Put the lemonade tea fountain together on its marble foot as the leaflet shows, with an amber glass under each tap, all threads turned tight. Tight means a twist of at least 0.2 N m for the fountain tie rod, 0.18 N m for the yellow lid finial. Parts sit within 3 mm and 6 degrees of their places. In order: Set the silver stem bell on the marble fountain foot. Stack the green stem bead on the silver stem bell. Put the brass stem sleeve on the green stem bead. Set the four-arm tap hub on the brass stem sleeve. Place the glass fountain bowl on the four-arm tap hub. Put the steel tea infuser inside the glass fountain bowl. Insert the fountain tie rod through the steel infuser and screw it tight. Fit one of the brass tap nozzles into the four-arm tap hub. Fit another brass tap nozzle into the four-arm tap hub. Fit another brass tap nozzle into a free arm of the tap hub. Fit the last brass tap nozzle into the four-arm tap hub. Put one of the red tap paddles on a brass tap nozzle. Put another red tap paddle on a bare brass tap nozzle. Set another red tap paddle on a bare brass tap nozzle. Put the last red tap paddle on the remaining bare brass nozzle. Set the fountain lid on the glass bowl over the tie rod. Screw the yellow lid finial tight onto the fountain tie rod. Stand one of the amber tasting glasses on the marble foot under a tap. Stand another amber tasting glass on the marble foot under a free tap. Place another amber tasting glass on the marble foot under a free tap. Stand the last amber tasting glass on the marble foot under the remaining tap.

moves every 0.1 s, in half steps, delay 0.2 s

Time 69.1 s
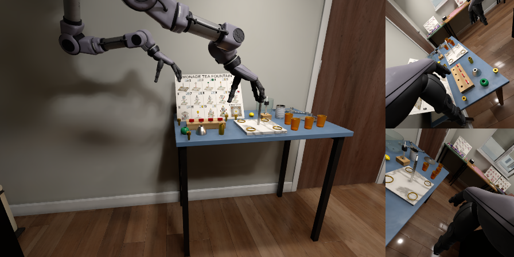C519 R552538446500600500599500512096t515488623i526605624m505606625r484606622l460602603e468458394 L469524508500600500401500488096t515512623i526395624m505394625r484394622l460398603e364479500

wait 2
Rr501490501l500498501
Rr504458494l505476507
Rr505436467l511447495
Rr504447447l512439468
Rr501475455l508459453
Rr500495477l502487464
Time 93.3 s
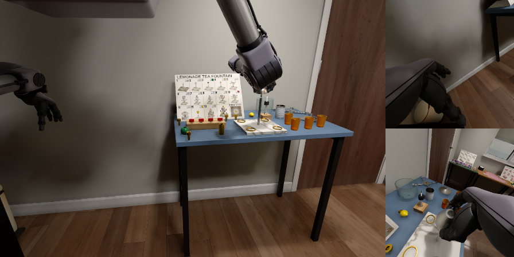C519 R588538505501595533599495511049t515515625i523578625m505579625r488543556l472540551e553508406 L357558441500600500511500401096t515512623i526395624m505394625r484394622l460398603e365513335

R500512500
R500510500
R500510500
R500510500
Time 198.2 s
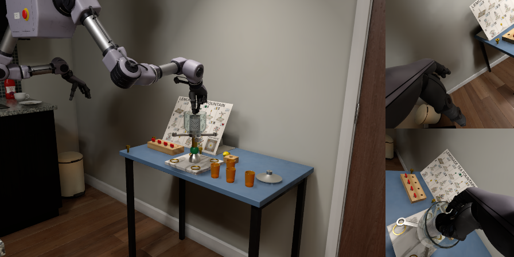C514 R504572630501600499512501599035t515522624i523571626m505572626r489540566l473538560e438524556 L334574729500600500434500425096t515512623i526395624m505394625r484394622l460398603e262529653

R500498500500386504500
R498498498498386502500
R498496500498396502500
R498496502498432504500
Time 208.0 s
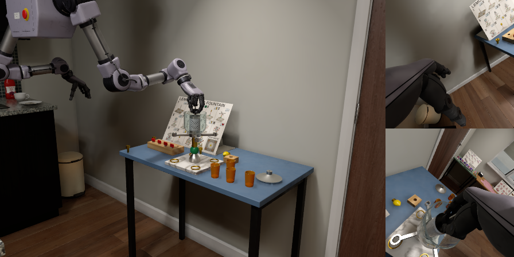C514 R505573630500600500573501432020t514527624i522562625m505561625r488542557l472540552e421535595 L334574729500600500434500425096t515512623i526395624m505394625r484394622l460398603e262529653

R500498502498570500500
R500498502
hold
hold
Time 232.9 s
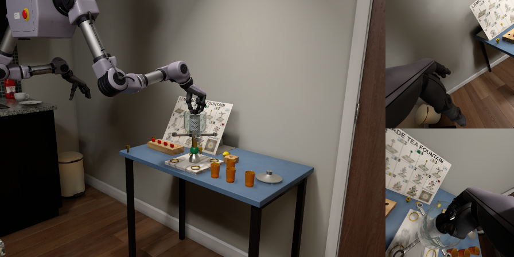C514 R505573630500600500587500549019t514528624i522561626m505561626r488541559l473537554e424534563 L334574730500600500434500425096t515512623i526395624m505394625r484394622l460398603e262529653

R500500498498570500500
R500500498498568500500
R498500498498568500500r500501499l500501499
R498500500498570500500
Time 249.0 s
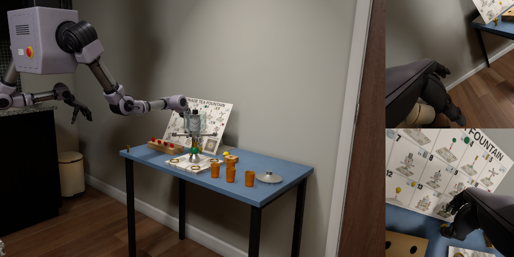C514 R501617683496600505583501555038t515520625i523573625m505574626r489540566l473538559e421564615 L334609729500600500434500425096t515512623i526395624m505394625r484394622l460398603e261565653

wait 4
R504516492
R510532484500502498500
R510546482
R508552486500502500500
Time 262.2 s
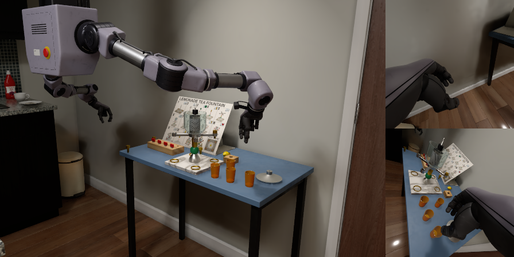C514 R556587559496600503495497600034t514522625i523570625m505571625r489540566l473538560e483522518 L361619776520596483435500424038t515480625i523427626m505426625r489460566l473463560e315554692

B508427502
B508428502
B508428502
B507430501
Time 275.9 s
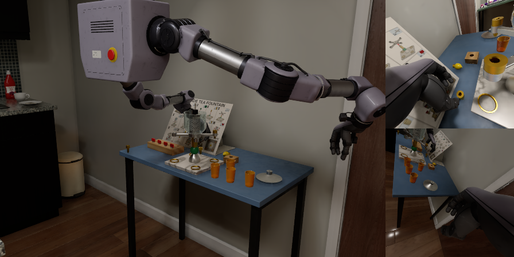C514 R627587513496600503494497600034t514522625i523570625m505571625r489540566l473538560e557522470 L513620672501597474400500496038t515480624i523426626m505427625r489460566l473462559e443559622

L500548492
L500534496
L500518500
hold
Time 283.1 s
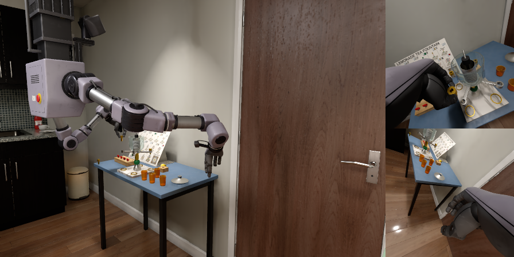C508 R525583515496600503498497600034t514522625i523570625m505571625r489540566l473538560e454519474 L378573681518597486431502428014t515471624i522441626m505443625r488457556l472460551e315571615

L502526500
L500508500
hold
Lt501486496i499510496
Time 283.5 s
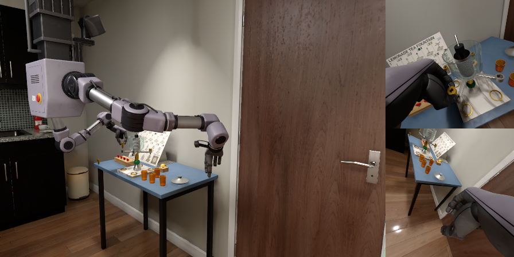C508 R525583515496600503498497600034t514522625i523570625m505571625r489540566l473538560e454519474 L380584681517598487430503428014t515471624i522441626m505443625r488457556l472460551e314572609

hold
hold
hold
L500502500
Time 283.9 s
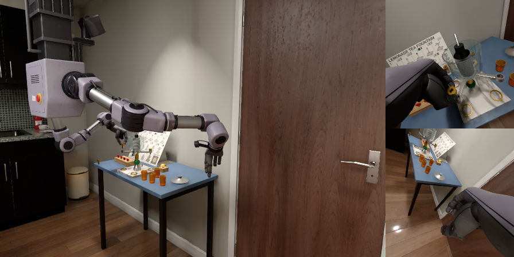C508 R525583515496600503498497600034t514522625i523570625m505571625r489540566l473538560e454519474 L380584681518598487430503428014t515471624i521441625m505443625r488457556l472460551e314572609

L500506502498500500500
L500510502496500498500
L500512504
L500514502
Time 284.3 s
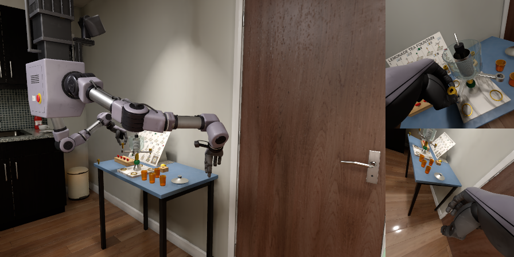C508 R525583515496600503498497600034t514522625i523570625m505571625r489540566l473538560e454519474 L380584681518598487430503428014t515471624i521441625m505443625r488457556l472460551e314572609

L500512500
L500512500
L500512500
L500512500
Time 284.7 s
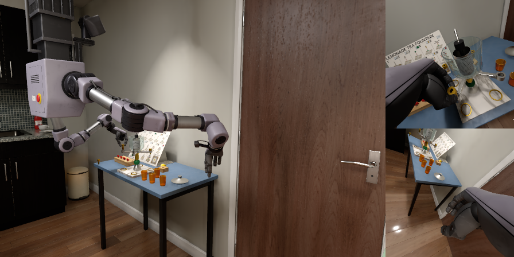C508 R525583515496600503498497600034t514522625i523570625m505571625r489540566l473538560e454519474 L380587681518597485430502428014t515471624i521441625m505443625r488457556l472460551e312572610

L500510500
L500510500
L500512500
L500512500
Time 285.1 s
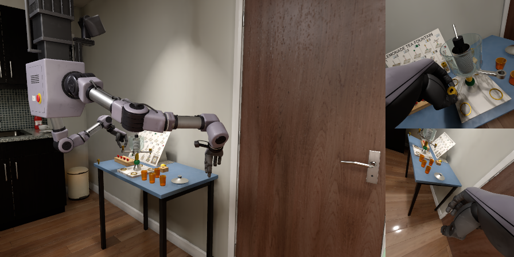C508 R525583515496600503498497600034t514522625i523570625m505571625r489540566l473538560e454519474 L380589681518597485430502428014t515471624i521441625m505443625r488457556l472460551e312573609

L500512500
L500510500
L500510500
L500512500
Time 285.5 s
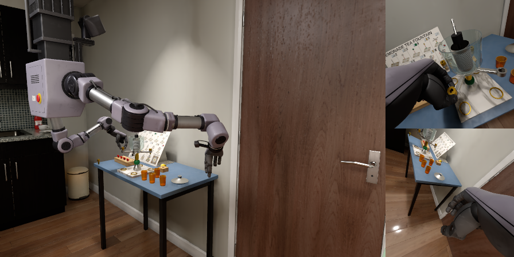C508 R525583515496600503498497600034t514522625i523570625m505571625r489540566l473538560e454519474 L380592681518597485430502428014t515471624i521441625m505443625r488457556l472460551e311573608

hold
L500500500
hold
hold
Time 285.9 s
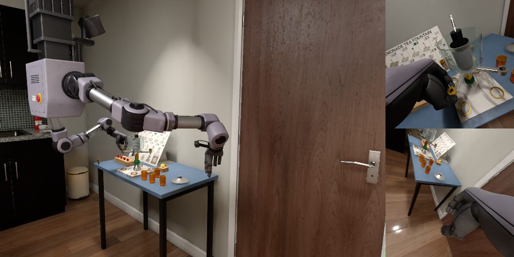C508 R525583515496600503498497600034t514522625i523570625m505571625r489540566l473538560e454519474 L380593681519597486430503428014t515472624i521442625m505444625r488457556l472460551e311573608

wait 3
Lt502486497i499508498m500504498
L500500500500502500500t501494499i500504499m500502499
Lt500501500i500500499m500499500
Li500500499
Li500499500m500499500
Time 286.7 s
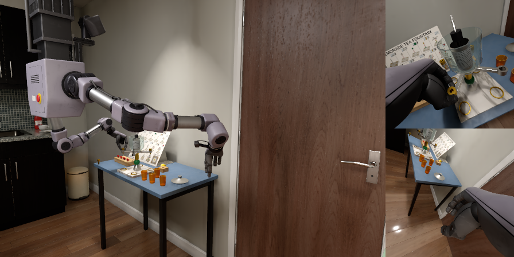C508 R525583515496600503498497600034t514522625i523570625m505571625r489540566l473538560e454519474 L380593681518597485430502429015t515472624i521441626m505443625r488457556l472460551e311573608

Lt500500499i500499500m500499500
Lt500501500i500498500m500498500
L498498500t500505500i501493500m500494500r500501502l500501501
L494490506t500507500i501490500m500488500r500501505l500501504
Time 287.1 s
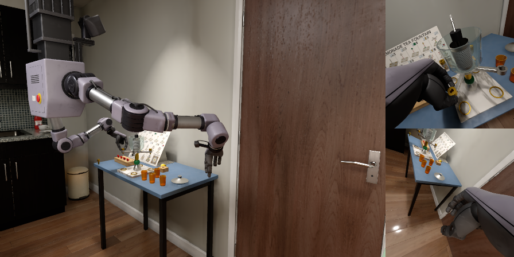C508 R525583515496600503498497600034t514522625i523570625m505571625r489540566l473538560e454519474 L380593681518597485430502429018t515474624i522440625m505442625r488457556l472460551e311573608

L488480512t500505500r500503507
L482470518t500501500r500502507l500501505
L478462520t500498500r500501505l500501504
L472448526r500500503l500501504
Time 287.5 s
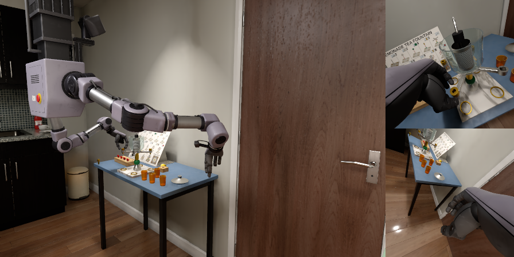C508 R525583515496600503498497600034t514522625i523570625m505571625r489540566l473538560e454519474 L378590683518597485430502429034t515480624i523430625m505431625r489459561l473461554e308572612

L466434530t500498500r500500502l500501503
L464428532
L466430530
L474444524
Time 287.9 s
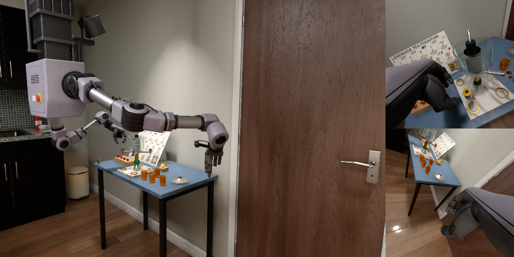C508 R525583515496600503498497600034t514522625i523570625m505571625r489540566l473538560e454519474 L373581688518597486430503429033t515478624i523429625m505429625r489460565l473462558e302570620

L482462516
L490482508
hold
hold
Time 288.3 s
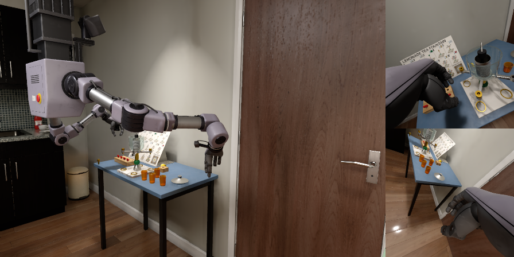C508 R525583515496600503498497600034t514522625i523570625m505571625r489540566l473538560e454519475 L367569693518597486430503429033t515477624i523429625m505429625r489460566l473462559e293565632

hold
hold
B500503500
B500509500
B501516500
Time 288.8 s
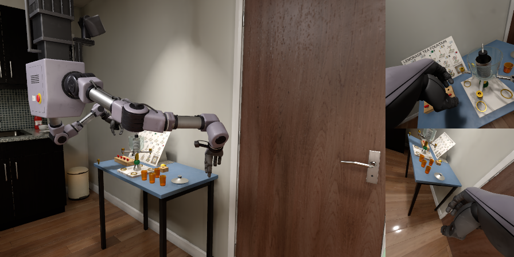C508 R525583515496600503498497600034t514522625i523570625m505571625r489540566l473538560e454519474 L367568693518597485430503429033t515477624i523429625m505429625r489460566l473462559e292564633

B501522500
B501529500
B501535500
B501540500
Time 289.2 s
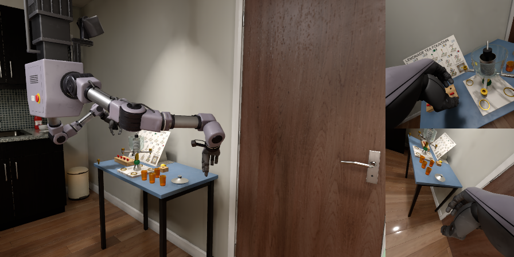C508 R521583519496600503498497600034t514522625i523570625m505571625r489540566l473538560e449519479 L363568697518597485430503429033t515477624i523429625m505429625r489460566l473462559e288564637

B502545499
B502551499
B502556500
B502561500
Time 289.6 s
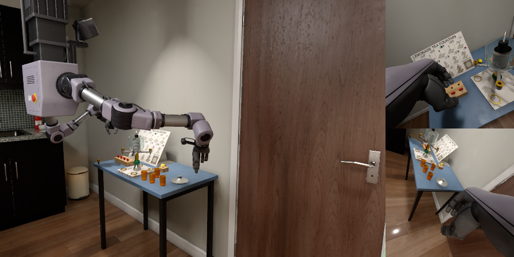C508 R507583532496600503498497600034t514522625i523570625m505571625r489540566l473538560e434519494 L349568710518597485430502429033t515477624i523429625m505429625r489460566l473462559e272564652

B502565500
B503568499
B503569500
B503572500
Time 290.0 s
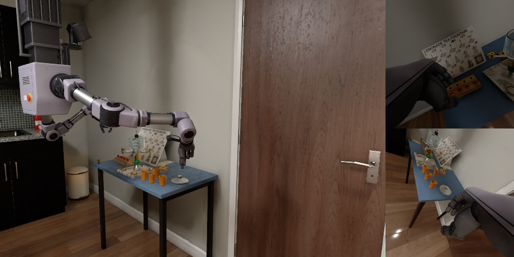C508 R491583548496600503498497600034t514522625i523570625m505571625r489540566l473538560e420519507 L333568726518597485430503429033t515477624i523429625m505429625r489460566l473462559e258564666

B502573500
B502575499
B503575499
B503576499
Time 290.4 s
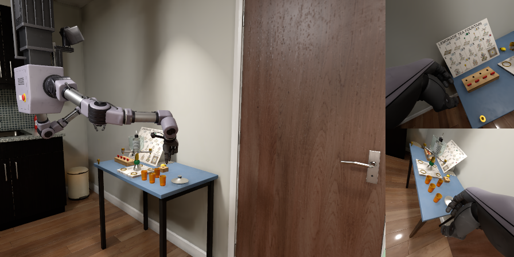C508 R469583569496600503498497600034t514522625i523570625m505571625r489540566l473538560e398519528 L312568747518597485430503429033t515477624i523429625m505429625r489460566l473462559e237564687

B503575500
B502573500
B502573500
B503571499
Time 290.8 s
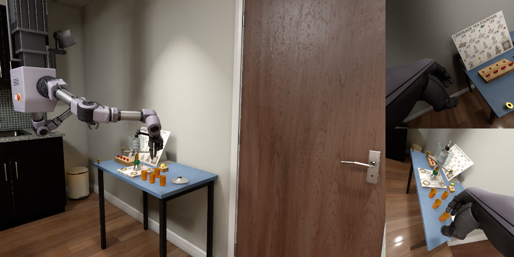C508 R447583591496600503498497600034t514522625i523570625m505571625r489540566l473538560e375519550 L289568769518597485429503429033t515477624i523429625m505429625r489460566l473462559e214564709

B503569499
B502565500
B502560500
B502555500
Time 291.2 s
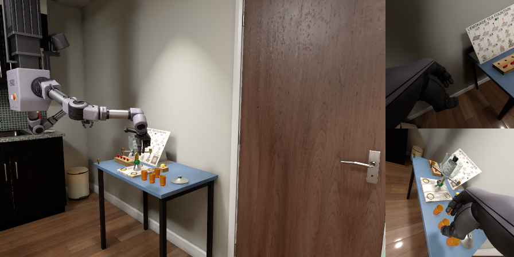C508 R425583612496600503499497600034t514522625i523570625m505571625r489540566l473538560e354519571 L268568790518597485429503429033t515477624i523429625m505429625r489460566l473462559e193564731

B502551499
B502546500
B501540500
B501535500
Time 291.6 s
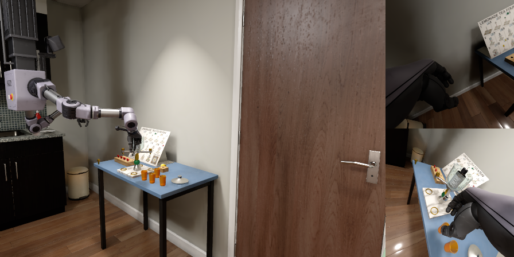C508 R408583628496600503499497600034t514522625i523570625m505571625r489540566l473538560e337519588 L251568807518597485429503429033t515477624i523429625m505429625r489460566l473462559e176564747

B501528500
L502500498 B501521500
B501515500
B500509500
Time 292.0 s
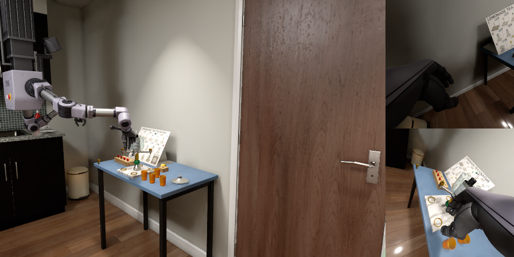C508 R397583639496600503499497600034t514522625i523570625m505571625r489540566l473538560e326519598 L240568818518597485429502429033t515477624i523429625m505429625r489460566l473462559e165564758

hold
hold
hold
hold
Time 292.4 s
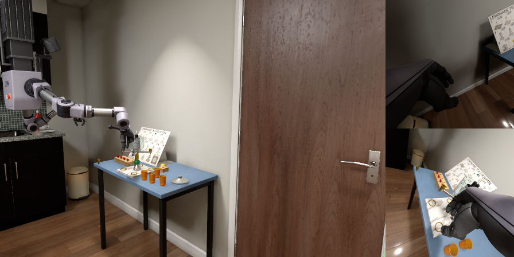C508 R394583642496600503499497600034t514522625i523570625m505571625r489540566l473538560e323519601 L237568821518597485429503429033t515477624i523429625m505429625r489460566l473462559e162564761

hold
hold
R484506512i500501500
R466514526500498502500t501498500i500503500m500502500
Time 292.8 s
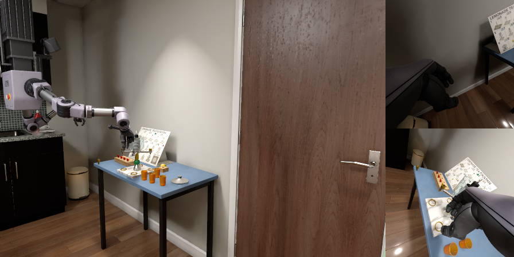C508 R395583641496600503499497600034t514522625i523570625m505571625r489540566l473538560e323519601 L238568820518597485429503429033t515477624i523429625m505429625r489460566l473462559e163564761

R444524540498494504500
R428530553498494506500
R416534561500494506500
R416534561500494506500
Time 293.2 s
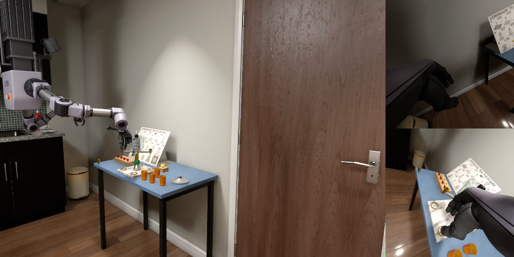C508 R388586646494600502497498600037t515521625i523573625m505573625r489540566l473538560e321517597 L238568820518597485429502429033t515477624i523429625m505429625r489460566l473462559e162564761

R416534563500494506500
R414534563500494506500
R416534563500492506500
R420534567500492506500
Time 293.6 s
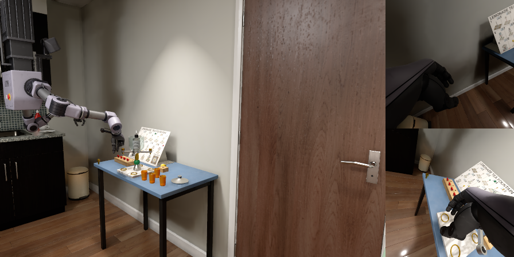C508 R371593659490600501493499600038t515520625i523573625m505573625r489540566l473538560e317517593 L238568820518597485429502429033t515477624i523429625m505429625r489460566l473462559e163564761

R425536573500494506500
R431534577500494504500
R435536580498494504500
R439536586498492506500
